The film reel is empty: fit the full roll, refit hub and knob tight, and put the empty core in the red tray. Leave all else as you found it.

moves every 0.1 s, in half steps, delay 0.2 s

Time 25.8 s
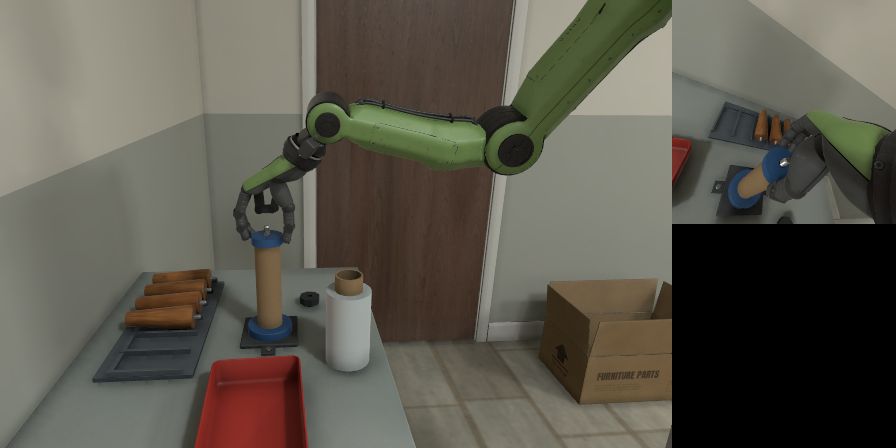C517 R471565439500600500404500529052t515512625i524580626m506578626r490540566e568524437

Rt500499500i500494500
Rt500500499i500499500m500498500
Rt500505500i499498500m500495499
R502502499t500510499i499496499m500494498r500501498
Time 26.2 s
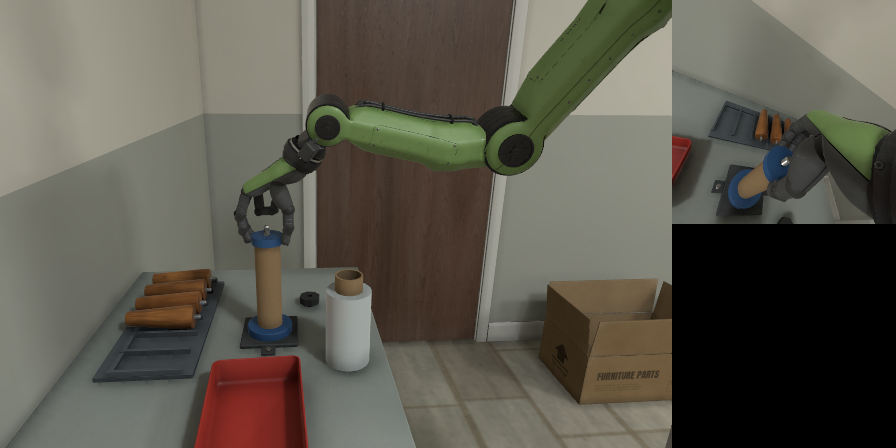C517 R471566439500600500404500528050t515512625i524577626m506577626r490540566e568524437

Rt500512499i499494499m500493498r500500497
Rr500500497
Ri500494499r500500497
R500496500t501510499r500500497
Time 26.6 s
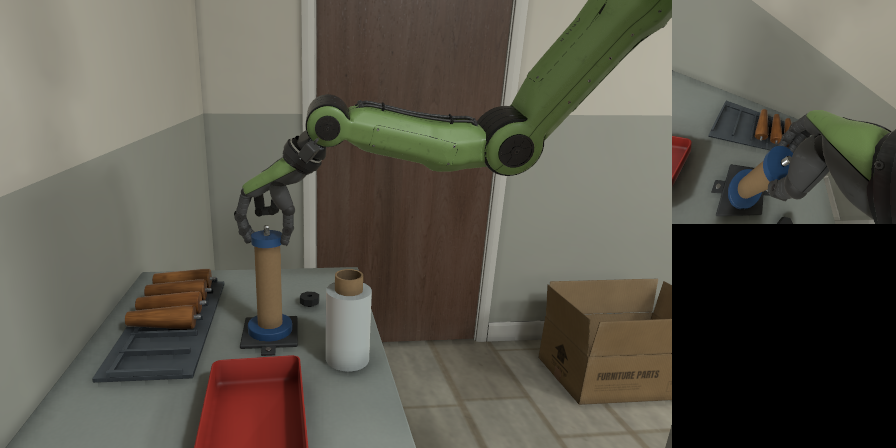C517 R471566439500600500404500528047t515514624i524576626m506576625r490540563e568524437

R500476500500502500500t501509499m500494499r500500497
R502452499500504500500t501508499i499495499r500501497
R502434499500504500500t501508499i499496499m500495499r500501497
R504430503500506500500t501507500
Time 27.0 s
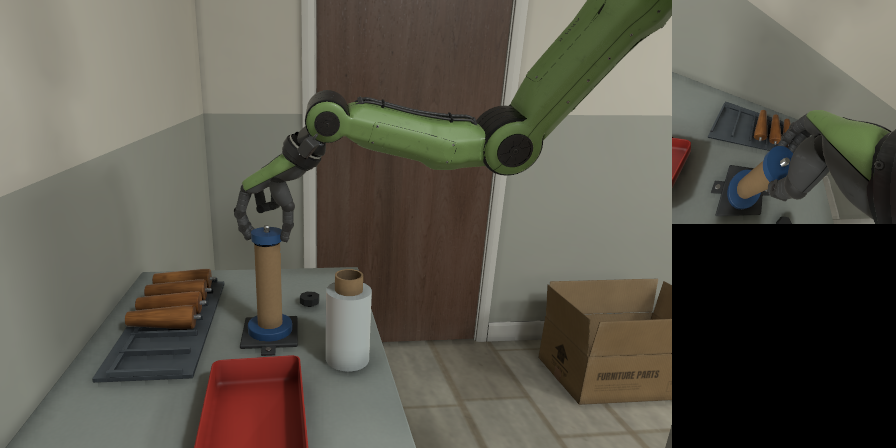C517 R471561439500600500405500530047t515514624i524576625m506576626r490541559e568524438

R511444517500510500500r500501498
R520466535500516500500m500496499
R530500559500522500500t500508499i500497500r500501500
R538526575500528500500
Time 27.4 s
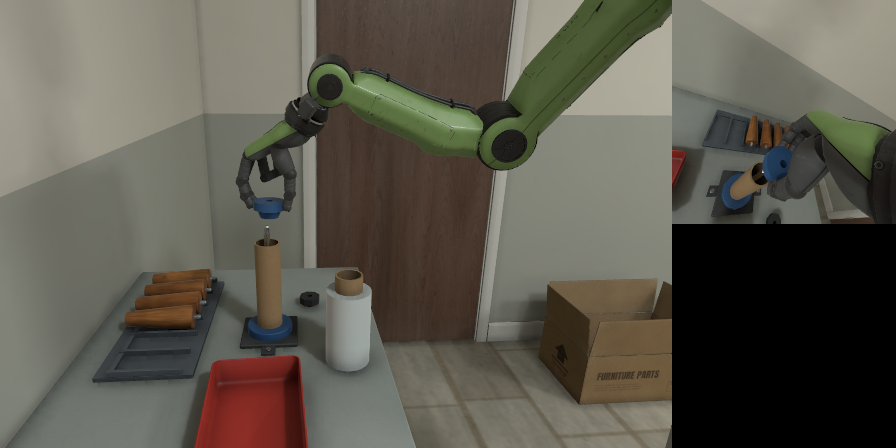C517 R474550442500600500407500537048t515513625i524576625m506576625r490542556e567523441

R544546581500530500500
R546556580500530500500t500507499
R544564576500526500500
R541568576502524499500
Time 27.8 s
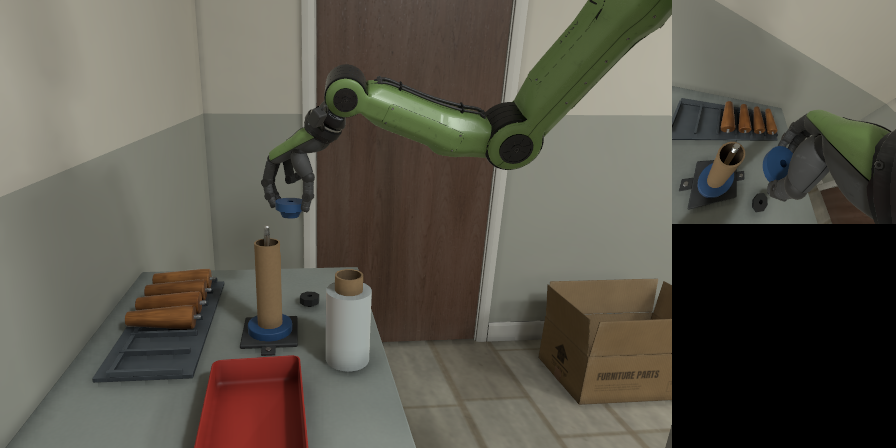C517 R482558459500600500417500556048t515513624i524576625m506576625r490543557e576524451

R539574572500522500500
R537576569500518500500
R535580563500512500500
R533582560502508499500
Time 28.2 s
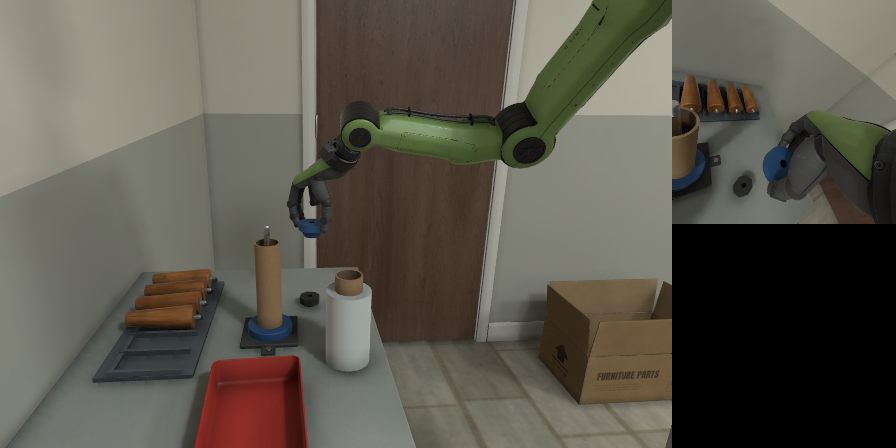C517 R491574474500600500427500568048t515513624i524576625m506576625r490543557e584525458

R530588554
R525590545501498502500
R518588531501494502500
R510578520500490500500
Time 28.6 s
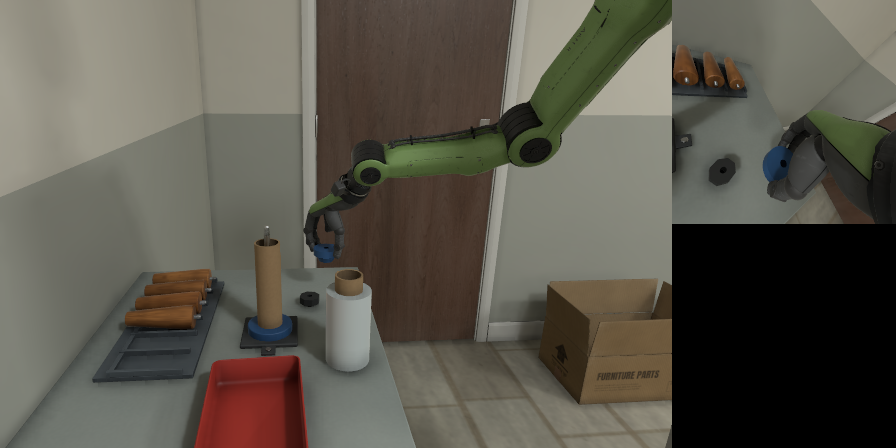C517 R497593486500600500429500570048t515513624i524576625m506576625r490543557e586525460

R503556510500490500500
R501536502500492500500
R502516499
hold
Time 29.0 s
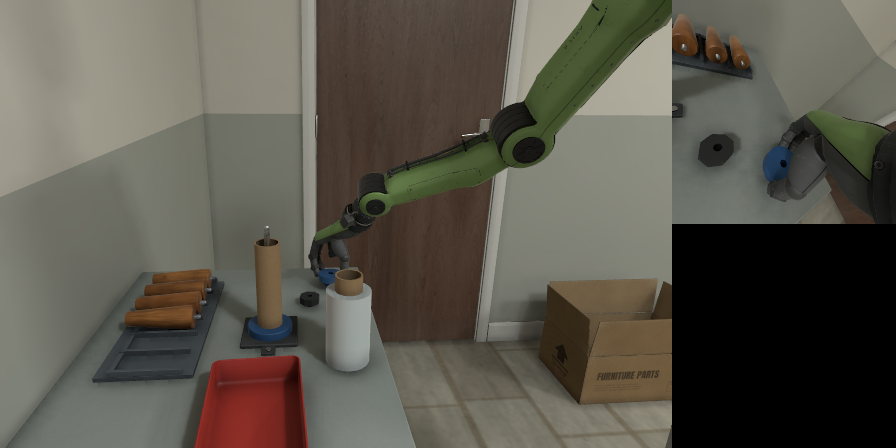C517 R498606488500600500424500565048t515513624i524576625m506576625r490543557e581525457

R503502501500500500500
hold
Rt500505500i500498500m500497500
R500500500t500502500i500499500m500499500
R500498500t500499500i500501500m500501500
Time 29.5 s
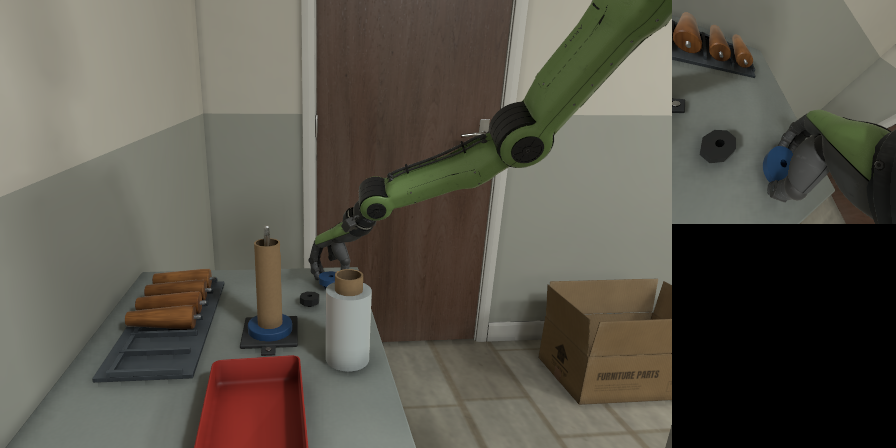C517 R498607488500600500424500565048t515513624i524576625m506576625r490543557e581525457

R501496502t500498500i500502500m500502500
R500490500500502500500t500497500i500504500m500503500
R499472498500506500500t500496500i500505500m500504500
R495452491500508500500i500507500m500507500r500499504
R486436473500504500500t500499500r500499505
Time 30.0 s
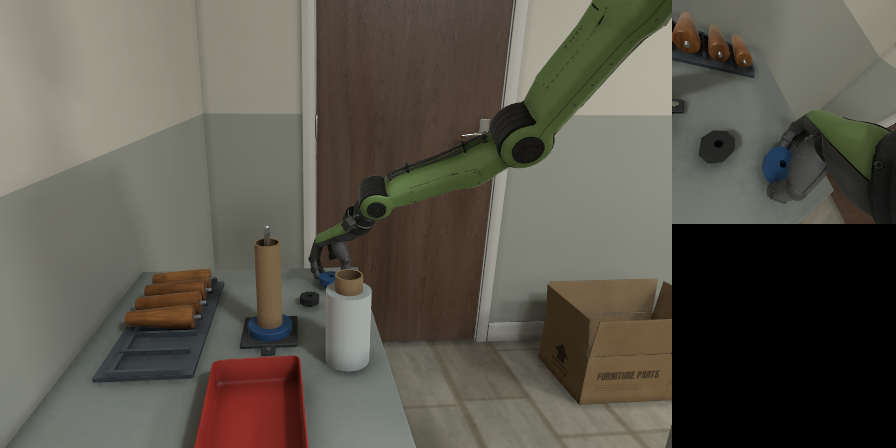C517 R498605488500600500425500566054t515510624i524579625m506579625r490543557e583525458

R475426455500498500500r500499505
R467424440500492500500r500499505
R463428431500488500500r500499504
R461432428500484500500
